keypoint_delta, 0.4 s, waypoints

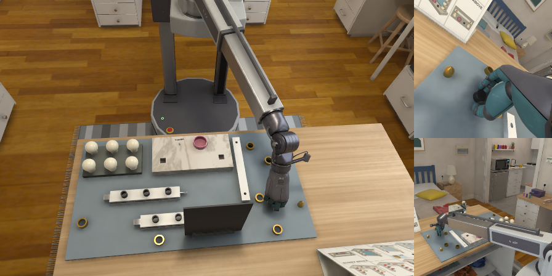R 290 947 383, 0 100 0, -8 0 -100, 34, tips 15 21 123, 24 69 123, 6 69 123, -9 31 78, -18 32 70. Base. Camera 973, 4 83 56, 100 -5 0

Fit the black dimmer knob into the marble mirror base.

R499500500501500487503500513t500509500i500495500m500496500r500500499l500500500
